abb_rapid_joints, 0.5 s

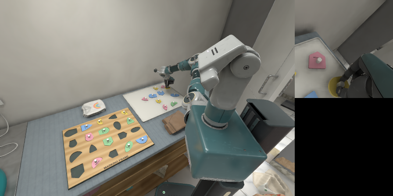R joints 44 110 -84 75 73 -63 106, 138 -790 67, -2 -1 -100, -58 -82 2, 1, tips 15 35 124, 16 58 126, 6 44 69, -10 40 61, -21 39 55. Torso joints 651. Base. Camera 246 315 735, 6 -80 -60, -100 -9 2
MoveAbsJ [44.0,110.0,-84.3,75.4,73.2,-62.6,105.8], vmax, fine, tool0;
g_MoveTo 1.1;
Set_thumb [14.9,34.8,124.5];
Set_index [15.7,58.1,126.1];
Set_middle [6.4,43.6,68.9];
Set_ring [-9.7,39.7,60.7];
Set_little [-21.2,39.2,54.9];
Set_torso [651.5];
Set_base [0.0,0.0,0.0];

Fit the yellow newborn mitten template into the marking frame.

MoveAbsJ [44.6,112.4,-76.4,97.0,63.2,-68.2,110.8], vmax, fine, tool0;
g_MoveTo 0.1;
Set_thumb [15.3,43.0,122.3];
Set_index [16.8,49.8,123.6];
Set_middle [6.5,44.7,65.1];
Set_ring [-9.7,40.8,58.2];
Set_little [-21.2,40.2,53.3];
Set_torso [650.2];
